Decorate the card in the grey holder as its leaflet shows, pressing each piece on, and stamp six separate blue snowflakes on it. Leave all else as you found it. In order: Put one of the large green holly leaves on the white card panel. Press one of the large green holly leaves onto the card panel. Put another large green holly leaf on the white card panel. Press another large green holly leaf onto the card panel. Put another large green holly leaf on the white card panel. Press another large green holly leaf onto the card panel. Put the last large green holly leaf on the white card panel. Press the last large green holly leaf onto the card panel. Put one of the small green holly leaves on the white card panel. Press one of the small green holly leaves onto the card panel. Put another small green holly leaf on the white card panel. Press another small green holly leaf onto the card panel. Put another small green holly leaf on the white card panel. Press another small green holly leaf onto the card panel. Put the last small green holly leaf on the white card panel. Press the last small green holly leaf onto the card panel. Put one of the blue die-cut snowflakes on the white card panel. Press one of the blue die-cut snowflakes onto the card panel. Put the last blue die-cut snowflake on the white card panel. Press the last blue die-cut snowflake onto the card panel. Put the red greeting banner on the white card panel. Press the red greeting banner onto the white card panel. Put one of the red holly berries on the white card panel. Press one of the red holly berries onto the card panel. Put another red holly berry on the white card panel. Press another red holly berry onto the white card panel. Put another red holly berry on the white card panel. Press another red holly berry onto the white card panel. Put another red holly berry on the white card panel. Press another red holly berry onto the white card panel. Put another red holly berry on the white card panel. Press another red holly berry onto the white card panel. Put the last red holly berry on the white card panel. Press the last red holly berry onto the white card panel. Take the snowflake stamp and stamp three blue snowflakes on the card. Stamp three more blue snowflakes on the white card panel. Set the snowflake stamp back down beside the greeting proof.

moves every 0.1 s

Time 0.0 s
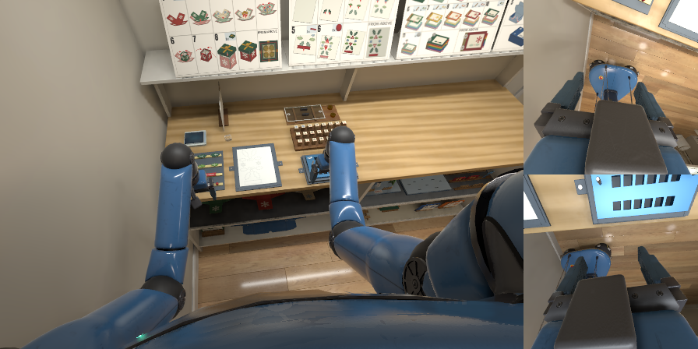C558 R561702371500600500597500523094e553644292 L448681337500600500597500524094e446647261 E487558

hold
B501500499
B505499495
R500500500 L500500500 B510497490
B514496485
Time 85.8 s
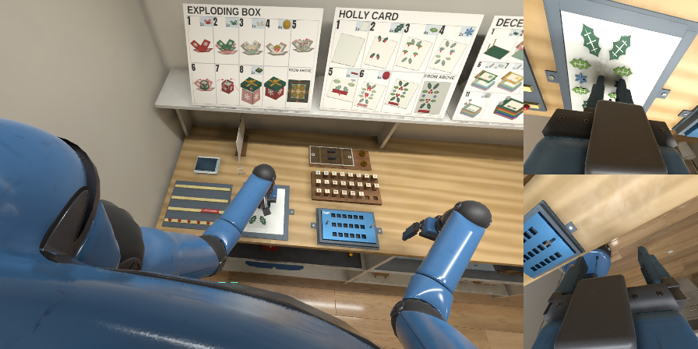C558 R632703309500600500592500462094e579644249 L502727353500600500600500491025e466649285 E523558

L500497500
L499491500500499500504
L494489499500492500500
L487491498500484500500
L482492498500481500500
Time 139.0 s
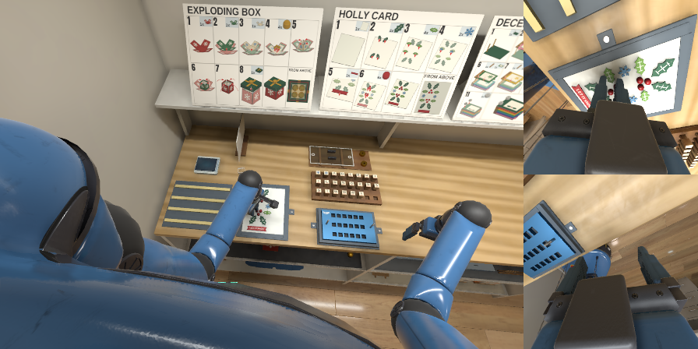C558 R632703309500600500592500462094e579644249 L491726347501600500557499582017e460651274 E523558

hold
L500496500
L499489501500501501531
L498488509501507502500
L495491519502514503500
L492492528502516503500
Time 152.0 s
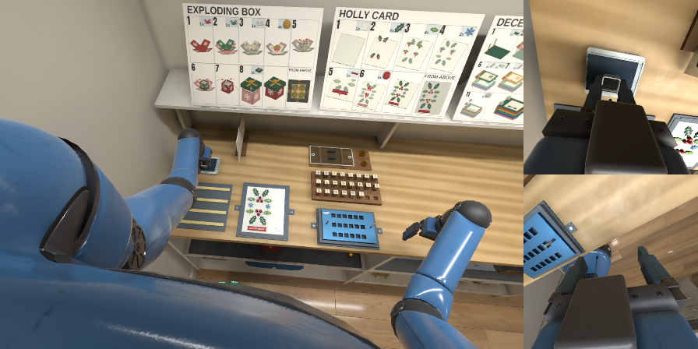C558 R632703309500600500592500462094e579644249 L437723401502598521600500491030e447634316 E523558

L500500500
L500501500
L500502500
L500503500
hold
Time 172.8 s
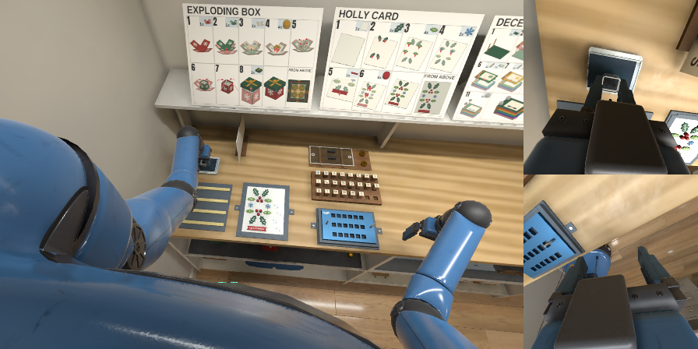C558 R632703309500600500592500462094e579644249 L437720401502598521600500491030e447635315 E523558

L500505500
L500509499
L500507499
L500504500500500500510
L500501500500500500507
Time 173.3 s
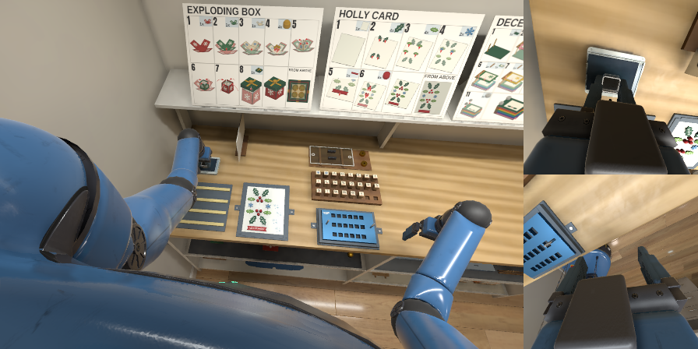C558 R632703309500600500592500462094e579644249 L437723401502598521600500491030e447634316 E523558

hold
hold
hold
hold
L500500500500500500463
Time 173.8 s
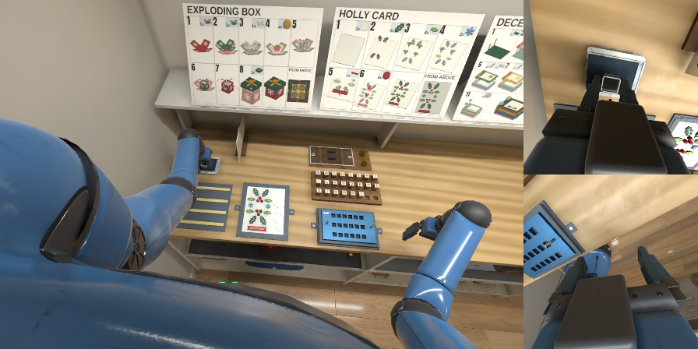C558 R632703309500600500592500462094e579644249 L437723401502598521600500491031e447634316 E523558

hold
hold
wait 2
L500502500
L500504500
hold
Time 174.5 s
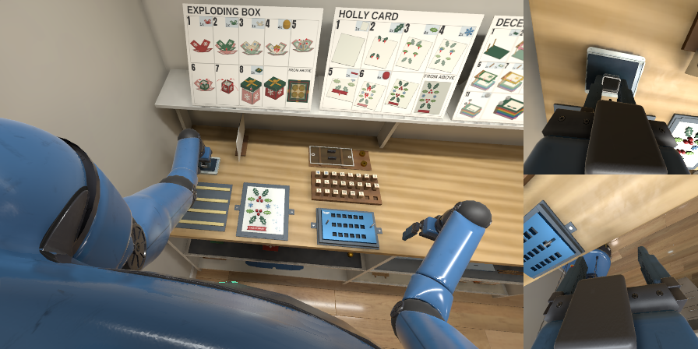C558 R632703309500600500592500462094e579644249 L437723402502598521600500491030e447634317 E523558

L500502499
L500495499
L502487499
L512486494
L524489487
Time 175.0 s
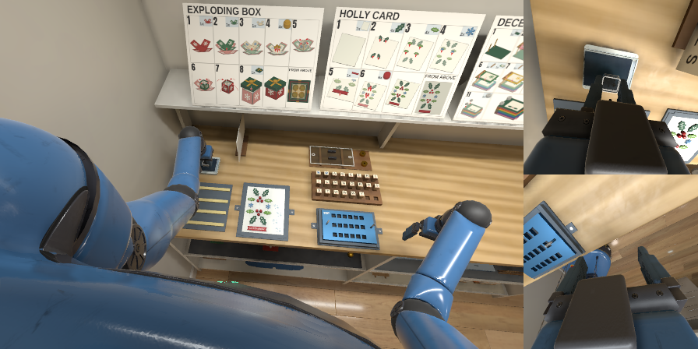C558 R632702308500600500592500462094e580644248 L441719399502598520600500491030e449637312 E523558

L535492482
L542493479
L544496478
L544498478
L545500478
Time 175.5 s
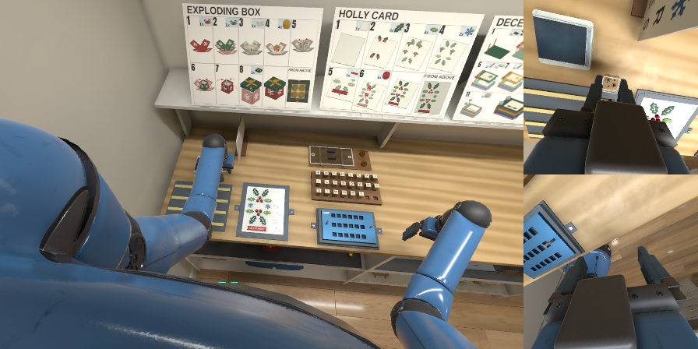C558 R632703309500600500592500462094e579644249 L464716387501598521600500491030e457645298 E523558

L545501477
L544501477
L544502477
L545502478
L545503478
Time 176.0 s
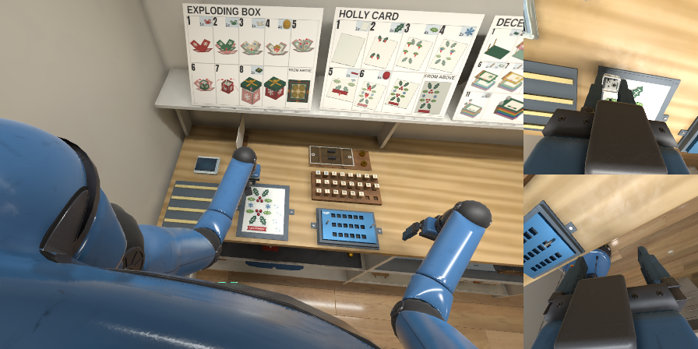C558 R632702309500600500592500462094e579644249 L489717375501598521600500491030e463648288 E523558

L544505478
L544506477
L544508477
L543510478
L535509483
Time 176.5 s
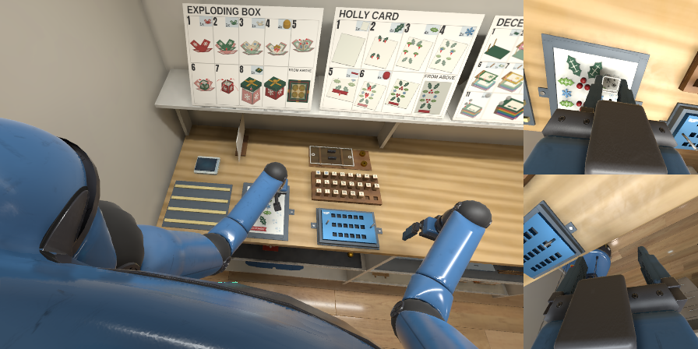C558 R632702309500600500592500462094e579644249 L514722363501598521600500491030e469648285 E523558

L525508488
L513508494
L503508498
L499507500
L499506500
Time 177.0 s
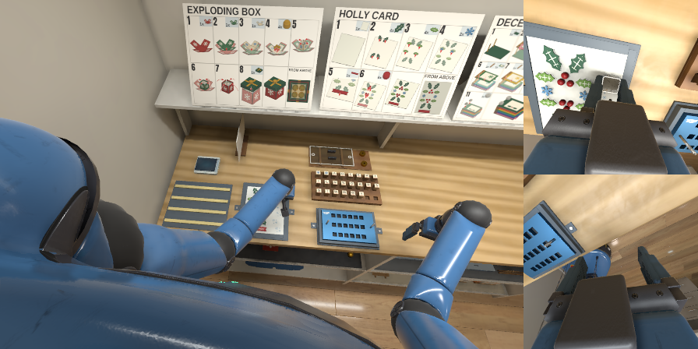C558 R632702309500600500592500462094e580644249 L518726361502598521600500491030e472647286 E523558

L500504500
hold
hold
L499496500
L498488501
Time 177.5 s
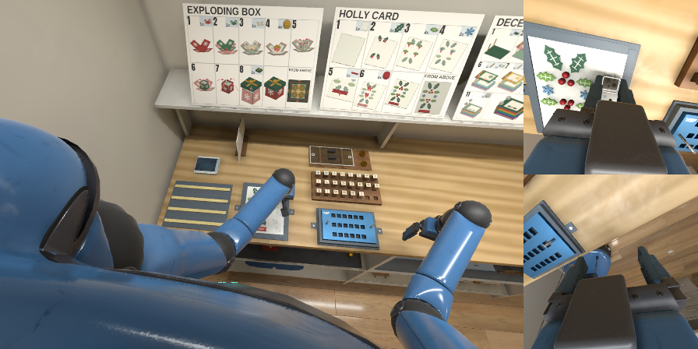C558 R632703309500600500592500462094e579644249 L518724360502598521600500491030e472647285 E523558

L488485506
L476488511
L466490517
L458491521
L455493522
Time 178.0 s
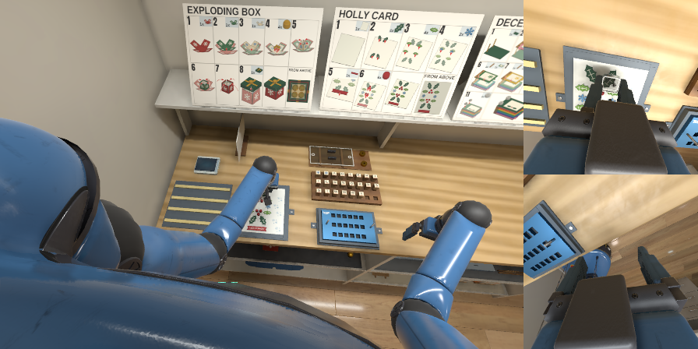C558 R632702309500600500592500462094e580644249 L501718369502598520600499491030e467648286 E523558

L455494523
L455496523
L456497522
L456498521
L455498522
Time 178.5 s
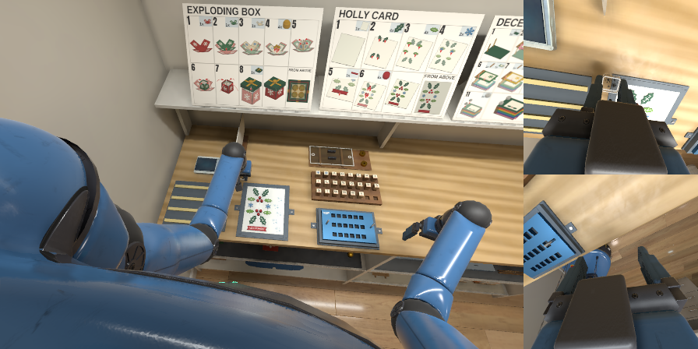C558 R632703309500600500592500462094e579644249 L476717382502598520600499491030e461647291 E523558

L455499523
L456500523
L456500522
L456501522
L455504522
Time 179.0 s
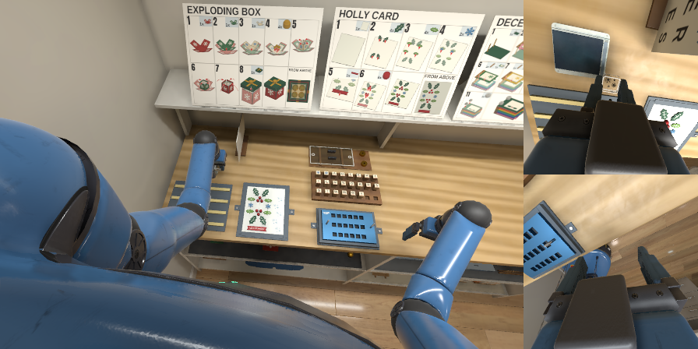C558 R632703309500600500592500462094e579644249 L451717394502598520600500491030e454643303 E523558

L457506521
L465506517
L475505512
L488503506
L497500501
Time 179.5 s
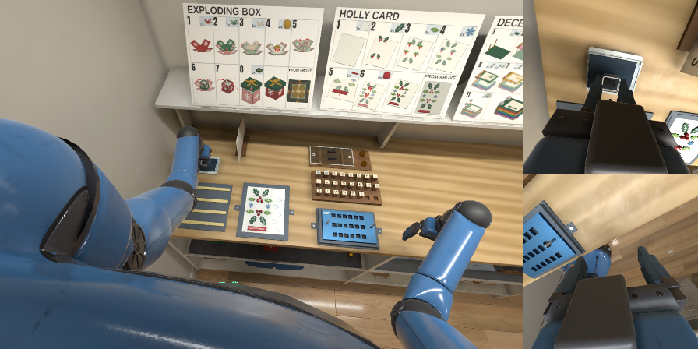C558 R632702309500600500592500462094e580644249 L437721401502598520600500491030e448635314 E523558

hold
hold
L500504500
L500508500
L500507500
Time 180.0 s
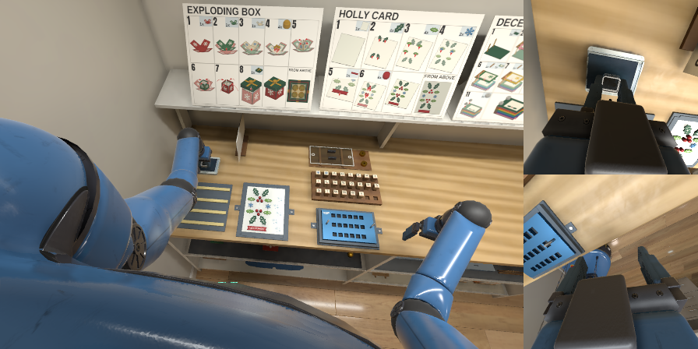C558 R632702309500600500592500462094e579644249 L437723401502598520600500491030e447635315 E523558

L500504500500499500510
L500501499500499500507
L501500499
hold
hold
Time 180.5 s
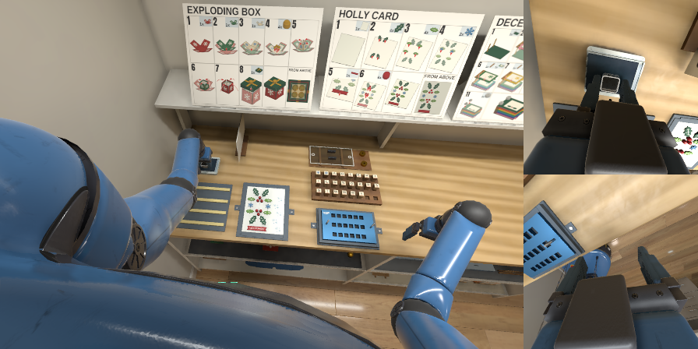C558 R632703309500600500592500462094e579644249 L437723401502598521600500492037e447634316 E523558

L499500500500500500463
hold
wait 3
L500502499
L500503499
L500504499
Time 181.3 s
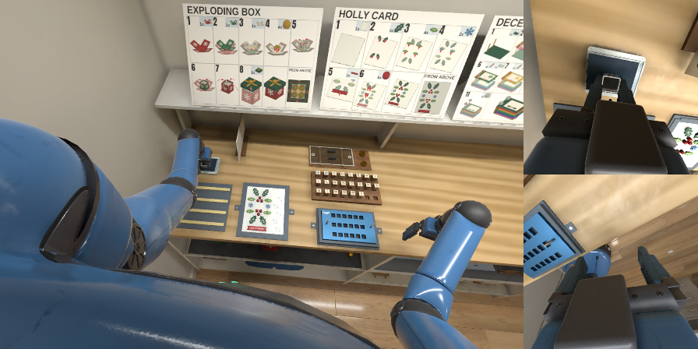C558 R632703309500600500592500462094e579644249 L437723401502598521600500492030e447634317 E523558

L500502499
L500495499
L502487499
L511485496
L523489490
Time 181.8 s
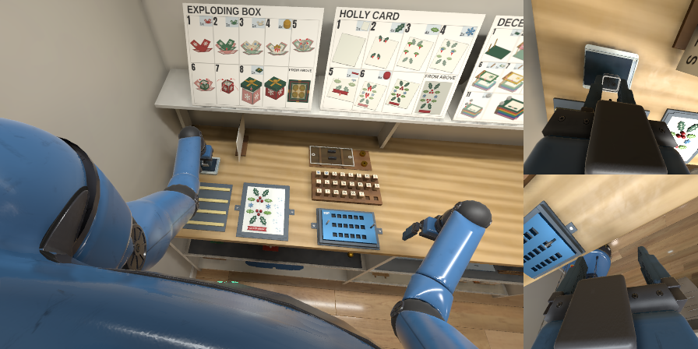C558 R632702308500600500592500462094e580644248 L441719399502598520600500492030e449637312 E523558

L534492486
L541493484
L543496482
L542498482
L542499483
